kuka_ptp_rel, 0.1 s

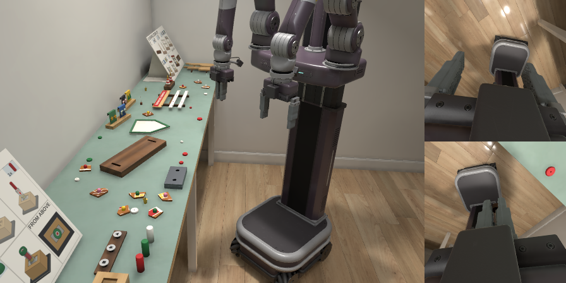R joints -2 10 48 113 -5 9 6, 318 -184 160, 0 -1 -100, 1 -100 1, 10. L joints 5 35 8 101 0 37 -5, 474 229 239, 0 0 -100, 0 -100 0, 94. Torso joints 832. Base. Camera 1302 834 678, -60 -65 -46, -74 67 1

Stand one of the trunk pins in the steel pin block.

R: PTP_REL {A1 -3.54, A2 -0.11, A3 -0.39, A4 -0.58, A5 0.11, A6 0.83, A7 -0.24}
R: GRIP(7.9)
